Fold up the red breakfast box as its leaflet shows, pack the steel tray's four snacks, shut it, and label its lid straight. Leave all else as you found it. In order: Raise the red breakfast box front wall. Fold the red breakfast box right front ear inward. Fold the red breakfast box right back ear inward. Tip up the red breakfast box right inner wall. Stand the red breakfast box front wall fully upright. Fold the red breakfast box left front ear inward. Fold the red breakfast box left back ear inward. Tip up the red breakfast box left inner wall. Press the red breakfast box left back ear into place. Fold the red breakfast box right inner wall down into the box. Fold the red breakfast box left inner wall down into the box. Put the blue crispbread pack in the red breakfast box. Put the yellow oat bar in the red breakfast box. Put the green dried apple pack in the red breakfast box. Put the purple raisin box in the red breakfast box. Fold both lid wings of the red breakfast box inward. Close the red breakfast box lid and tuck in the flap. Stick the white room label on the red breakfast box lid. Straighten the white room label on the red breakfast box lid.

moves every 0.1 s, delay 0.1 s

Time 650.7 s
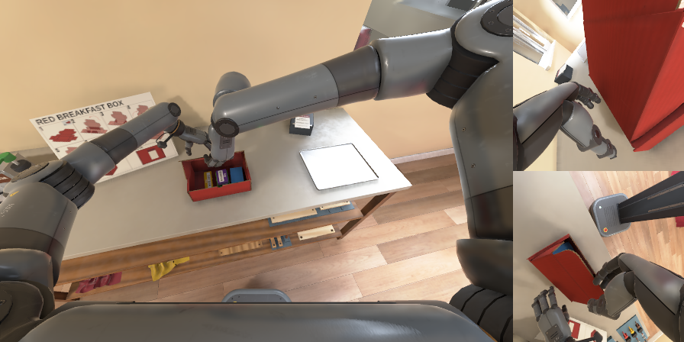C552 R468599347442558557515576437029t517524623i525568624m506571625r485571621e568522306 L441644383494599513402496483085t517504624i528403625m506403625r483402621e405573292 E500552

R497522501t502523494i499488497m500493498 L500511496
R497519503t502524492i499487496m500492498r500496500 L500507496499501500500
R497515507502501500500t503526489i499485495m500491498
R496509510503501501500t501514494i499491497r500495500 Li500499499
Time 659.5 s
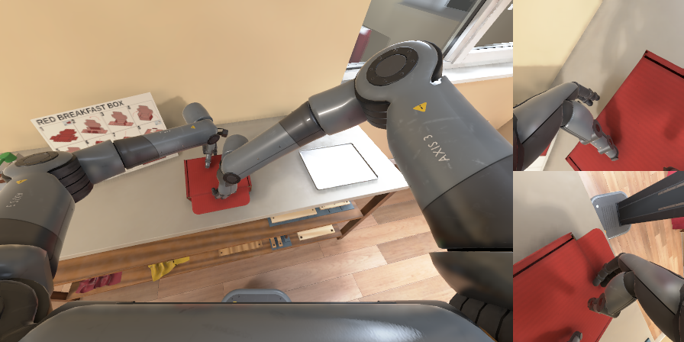C552 R467639343443564552516570431030t517525624i525565624m506577627r485569621e550533311 L452641372487592462501462407096t519506624i529394623m506393625r482393621e406569296 E500552

R498512513m500499500 Lt498507498
R498513512m500499500
R499513508m500498500
R500513503m500497499
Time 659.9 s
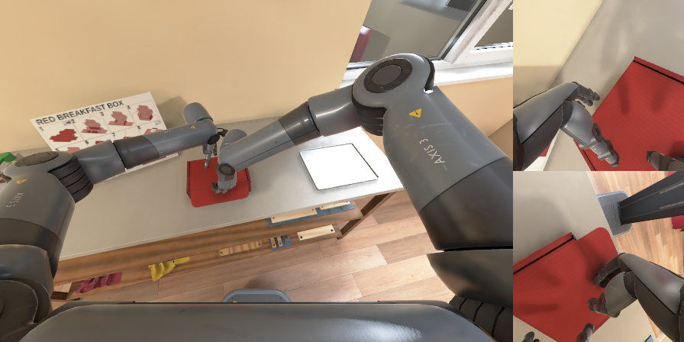C552 R466639348443564551516570430030t517525624i525568625m506575627r485569621e551537311 L452641372487592462501462407096t517512622i529394623m506393625r482393621e407569295 E500552

Rm500496499
Ri503532498m500495498
hold
hold
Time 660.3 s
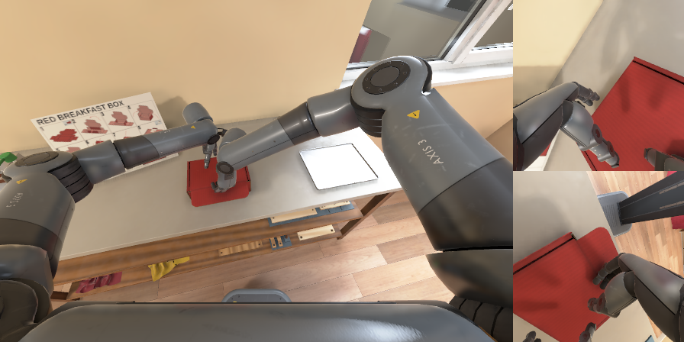C552 R466639349443564551516570430028t517525624i526570625m506570625r485569621e551537311 L452641372487592463501462407096t517513622i529394623m506393625r482393621e407569296 E500552

Ri503531499 L499502502
R501514501i503530499 L499503503
L498504504
hold
Ri503529500
